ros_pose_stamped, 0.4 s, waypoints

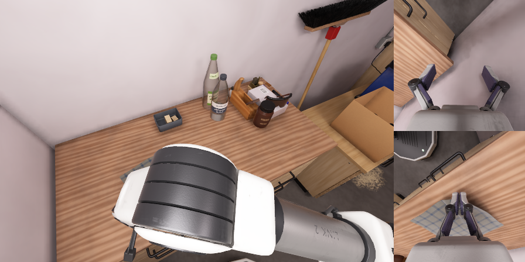R 556 -184 61, 0 1 -100, 97 26 0, 3. L 661 98 148, 0 0 -100, 0 100 0, 96. Camera 370 -128 744, 19 -57 -80, -95 -33 1
right_pose: {position: {x: 0.5564, y: -0.1842, z: 0.0608}, orientation: {x: -0.609, y: -0.793, z: -0.005, w: 0.004}}
right_gripper: {position: 0.0026}
left_pose: {position: {x: 0.6612, y: 0.0977, z: 0.1475}, orientation: {x: 0.000, y: -1.000, z: -0.001, w: 0.001}}
left_gripper: {position: 0.0960}

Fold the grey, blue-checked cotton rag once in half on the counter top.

right_pose: {position: {x: 0.5152, y: -0.2349, z: 0.1205}, orientation: {x: -0.435, y: -0.900, z: -0.002, w: 0.023}}
right_gripper: {position: 0.0048}
left_pose: {position: {x: 0.6605, y: 0.0978, z: 0.1478}, orientation: {x: 0.000, y: -1.000, z: -0.001, w: 0.000}}
